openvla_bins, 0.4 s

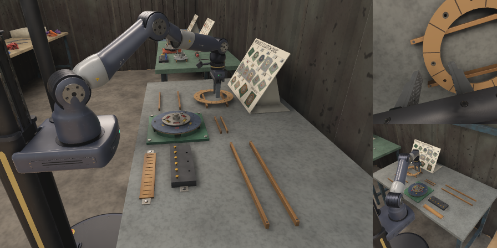R 146 -149 1232, 2 89 46, -8 -45 89, 46. Base. Camera 498, -3 -89 -46

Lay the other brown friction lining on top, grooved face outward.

129 134 131 128 128 128 107 128 128 128
